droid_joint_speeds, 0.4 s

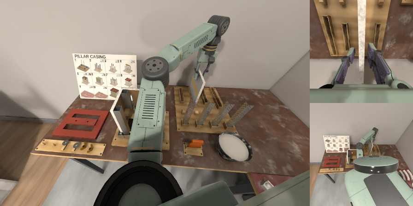R joints 16 106 82 55 81 106 129, 681 -447 181, 0 0 -100, 37 93 0, 34. Torso joints 612. Base. Head -17 47. Camera 232 -24 529, 65 -20 -73, -30 -95 0

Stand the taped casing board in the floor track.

[0.00, 0.00, 0.00, 0.00, 0.00, 0.00, 0.00, 0.93, 0.000, 0.000, 0.000, 0.000, 0.00, 0.00]
